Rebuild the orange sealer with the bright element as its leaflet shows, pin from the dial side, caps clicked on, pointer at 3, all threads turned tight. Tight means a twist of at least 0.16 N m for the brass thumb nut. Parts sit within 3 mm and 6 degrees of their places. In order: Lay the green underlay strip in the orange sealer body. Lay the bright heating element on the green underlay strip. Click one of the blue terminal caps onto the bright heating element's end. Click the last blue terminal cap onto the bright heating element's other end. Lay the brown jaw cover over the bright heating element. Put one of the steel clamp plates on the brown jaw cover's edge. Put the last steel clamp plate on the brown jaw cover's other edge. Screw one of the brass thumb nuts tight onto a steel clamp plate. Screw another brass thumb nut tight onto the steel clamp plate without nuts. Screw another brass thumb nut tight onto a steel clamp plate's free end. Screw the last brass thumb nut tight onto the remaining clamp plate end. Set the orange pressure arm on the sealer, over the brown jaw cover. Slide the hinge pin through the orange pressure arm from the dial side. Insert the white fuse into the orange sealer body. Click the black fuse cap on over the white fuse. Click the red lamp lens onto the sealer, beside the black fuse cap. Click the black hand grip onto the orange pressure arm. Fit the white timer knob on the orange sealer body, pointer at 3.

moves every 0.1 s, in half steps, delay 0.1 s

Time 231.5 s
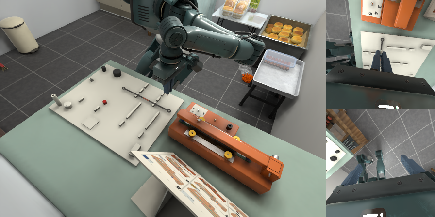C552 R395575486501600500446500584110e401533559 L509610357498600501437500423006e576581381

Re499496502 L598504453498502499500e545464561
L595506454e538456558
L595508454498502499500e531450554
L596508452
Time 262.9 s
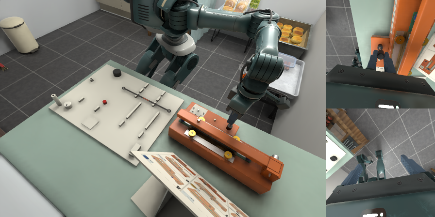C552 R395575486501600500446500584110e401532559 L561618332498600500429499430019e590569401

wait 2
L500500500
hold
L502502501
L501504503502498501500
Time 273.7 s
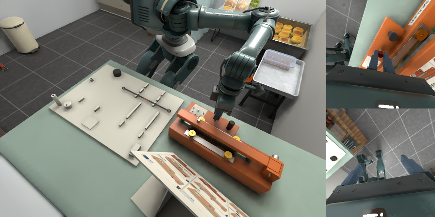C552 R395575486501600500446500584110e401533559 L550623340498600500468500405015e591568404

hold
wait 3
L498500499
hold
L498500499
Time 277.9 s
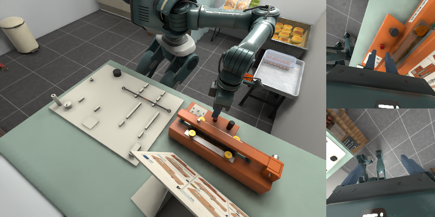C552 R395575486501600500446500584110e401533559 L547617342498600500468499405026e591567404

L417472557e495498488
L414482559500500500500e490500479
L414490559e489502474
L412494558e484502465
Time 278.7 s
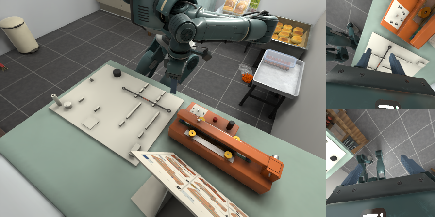C552 R395575486501600500446500584110e401533559 L512611368499600500468499405052e584568392

L411508560
L411510560500500500500
L410512562
L410514562
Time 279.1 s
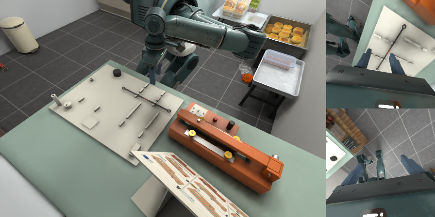C552 R395575486501600500446500584110e401533559 L491613382499600499467499405052e564574371

L414516559
L411518560
L413520561502498501500e363538461
L413520561e369526476
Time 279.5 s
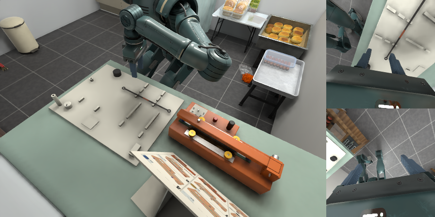C552 R395575486501600500446500584110e401533559 L475616394500600499467499405052e543582361

L413524561e370512490
L415528562e382498498
L422532557e395500507
L432534546e412508514
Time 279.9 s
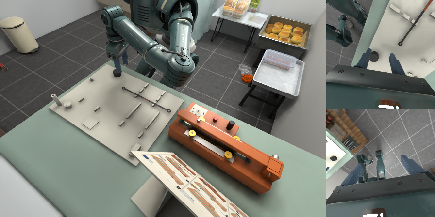C552 R395575486501600500446500584110e401533559 L457622406500600499468499405052e515585358

L451532534
L473526518
L490514506
L497506501
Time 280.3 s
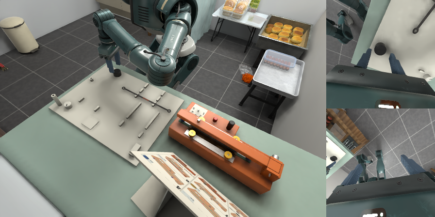C552 R395575486501600500446500584110e401533559 L449628412500600499468499405052e501587360

hold
hold
L506508501502502501500
L508516502
L506526501
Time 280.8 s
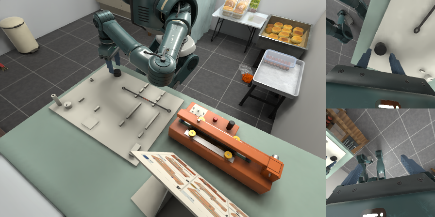C552 R395575486501600500446500584110e401533559 L449628412499600500468500405052e501588360

L502530501
L500526500
L500520500
L500512500
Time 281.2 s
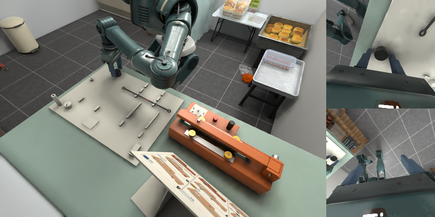C552 R395575486501600500446500584110e401533559 L449634413499600500467500405052e503591360

L500506500
hold
hold
L500500500500500500460
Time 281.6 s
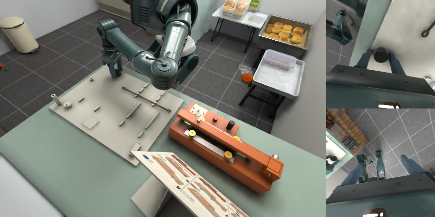C552 R395575486501600500446500584110e401533559 L449636413499600500467500405052e503591360

L500500500500500500460
L500500500500500500460
L500500500500500500462
hold
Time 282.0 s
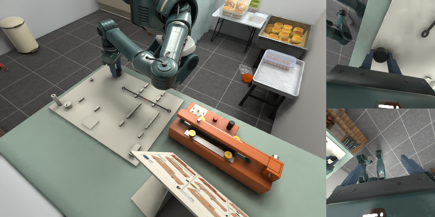C552 R395575486501600500446500584110e401533559 L449636413499600500467500405037e503591360

hold
L501488498
L503472495
L515450483
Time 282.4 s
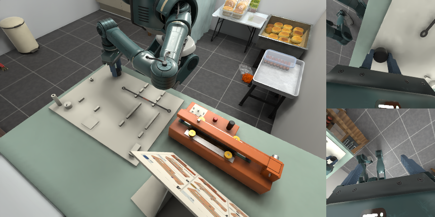C552 R395575486501600500446500584110e401533559 L450634412499600500467500405037e503591360

L531436471
L547432452501502498500
L559440438
L567450431500502500500
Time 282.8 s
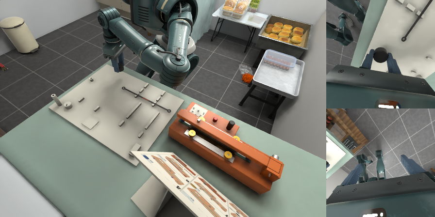C552 R395575486501600500446500584110e401533559 L457621405499600501467500406037e511585358

L570458428498502499500
L574462425498502499500
L573466427500502500500
L574470425
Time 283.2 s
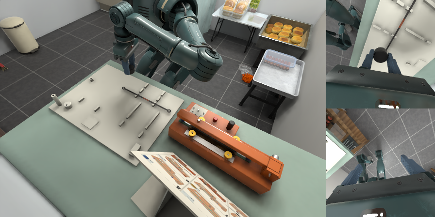C552 R395575486501600500446500584110e401533559 L472612389499600500465500406037e535580359

L575476424
L576478422499502497500
L577480425
L578482423498504499500
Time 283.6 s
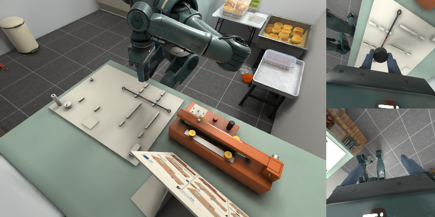C552 R395575486501600500446500584110e401533559 L487607373499600501464500407037e557577366

L576484422
L575486424
L576490422e541498534
L578494423
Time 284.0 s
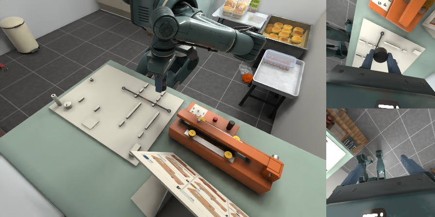C552 R395575486501600500446500584110e401533559 L503604357498600500463500407037e571574376

L578496423500502500500e529486531
L575498424500504500500e524472528
L572500425e517460524
L568506429
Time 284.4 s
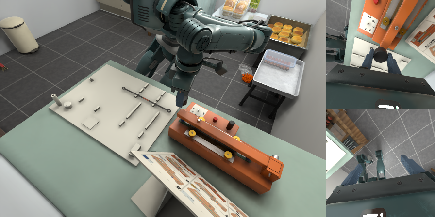C552 R395575486501600500446500584110e401533559 L519603340497600501462500408037e577571383

L560514439
L541520458498502499500
L523520478
L509512491
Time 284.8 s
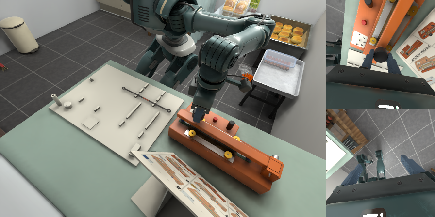C552 R395575486501600500446500584110e401533559 L530607329498600500461499408037e579567385

hold
hold
hold
L499506502
L500512504502502501500
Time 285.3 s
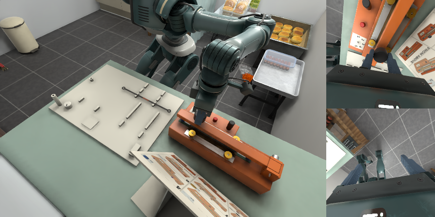C552 R395575486501600500446500584110e401533559 L531608328498600500461499408037e579567385

L501518503
L499520502
L500520500
L500520500
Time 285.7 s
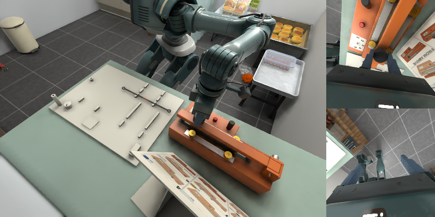C552 R395575486501600500446500584110e401533559 L531611329497600501460500408037e579567386

L500520500
L497520501
L498524499501500498500
L498526499
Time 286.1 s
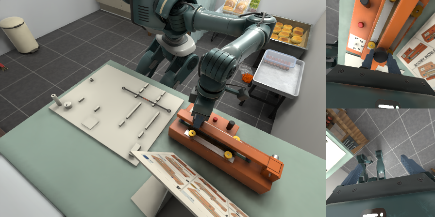C552 R395575486501600500446501584110e401533559 L531613329497600500461499408037e580567386

L498526499
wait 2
L498512499
L498502499
L498498499
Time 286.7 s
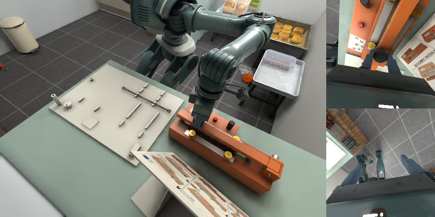C552 R395575486501600500446501584110e401533559 L531613329498600500461499408037e579567386

L497498496
hold
hold
hold
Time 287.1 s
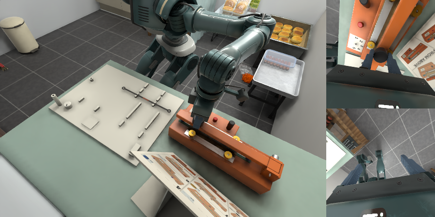C552 R395575486501600500446500584110e401533559 L530613328498600501461500408037e579567386

L500498500500500500514
hold
hold
hold
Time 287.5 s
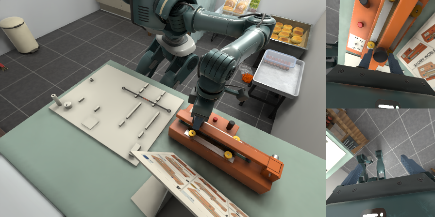C552 R395575486501600500446500584110e401533559 L530613328498600501461500408050e579567386

hold
L500488500
L496474503
L478456507500498500500
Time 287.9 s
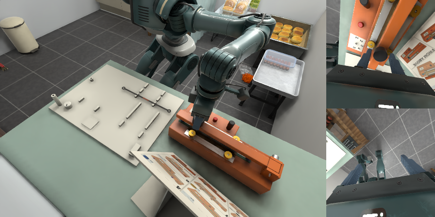C552 R395575486501600500446500584110e401533559 L530610329498600501461500408051e579567385

L453446512500496500500
L426454518500494500500
L407472524502492501490
L397488526500492500500
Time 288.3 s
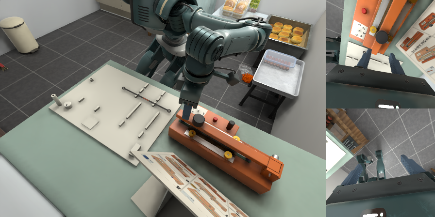C552 R395575486501600500446500584110e401533559 L519601332498600501464500407051e575568380

L394496527501492498500
L393502529501490498500
L394506527500490500500
L396508528499492502500
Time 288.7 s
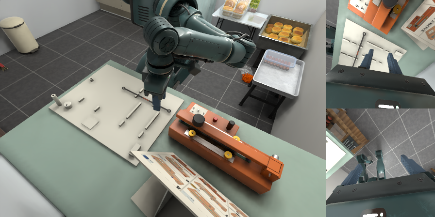C552 R395575486501600500446500584110e401533559 L497601338499600501470501405041e561575369

L396510528499492502500
L396512528500492500500
L396514528500492500500
L396516528500490500500e418502481
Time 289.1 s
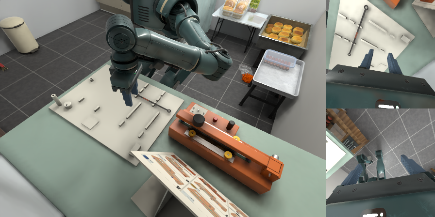C552 R395575486501600500446500584110e401533559 L475602344499600500475500403041e543581361

L399518527500490500500e418488485
L396520528500492500500e422478490
Re500500500 L395522530500494500500e420474495
Re501498498 L396524528500492500500e420478499
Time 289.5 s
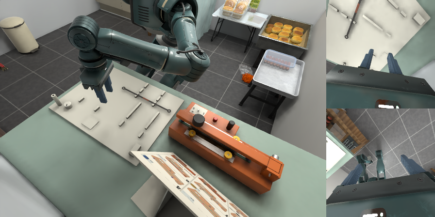C552 R395575486501600500446500584110e401533559 L453606350500600501482500402041e525579357

L399528527499492502500e419490506
L400532525499492502500
L401534526500492500500
L403540527500492500500
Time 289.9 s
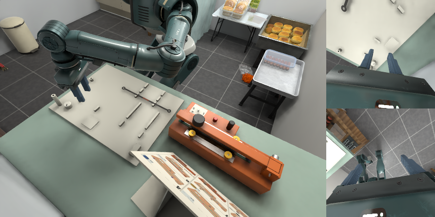C552 R395575486501600500446500584110e401533559 L431612355500600500488500401041e506577358

L404546525500494500500
L417552523500494500500
L431558521500494500500
L455548513
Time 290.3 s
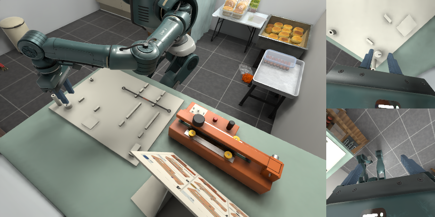C552 R395575486501600500446500584110e401533559 L412622361501600500493501400041e487579364

L478534504
L494518499
hold
hold
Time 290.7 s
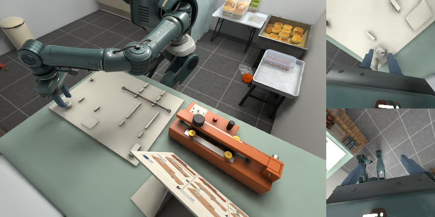C552 R395575486501600500446500584110e401533559 L408628362501600500494500400041e482582367

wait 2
L497510501499498502500
L495520502
L496530500
L498532499
